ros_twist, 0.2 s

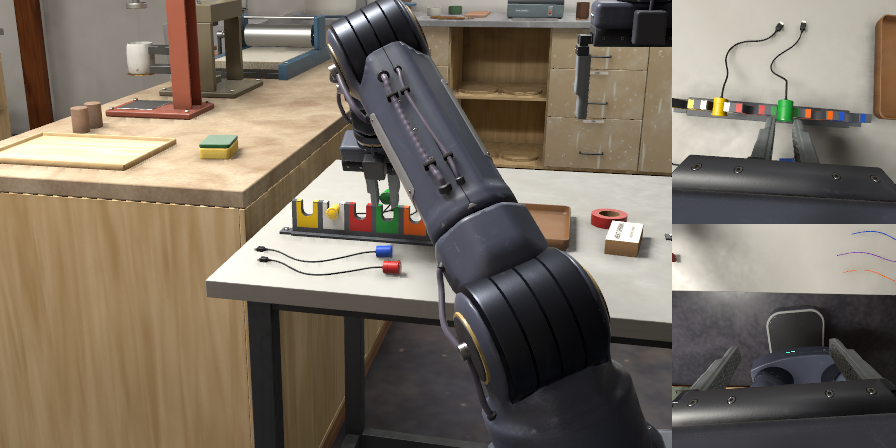R 370 73 286, 0 0 -100, 0 -100 0, 110. L 665 393 80, 45 -5 -89, -11 -99 0, 21. Camera -655 262 476, 94 15 -31, 15 -99 -1

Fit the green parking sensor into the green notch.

right_twist: {linear: {x: 0.000, y: 0.000, z: 0.000}, angular: {x: 0.00, y: 0.00, z: 0.00}}
right_gripper: {position: 0.110}
left_twist: {linear: {x: 0.000, y: 0.000, z: 0.000}, angular: {x: 0.00, y: 0.00, z: 0.00}}
left_gripper: {position: 0.000}
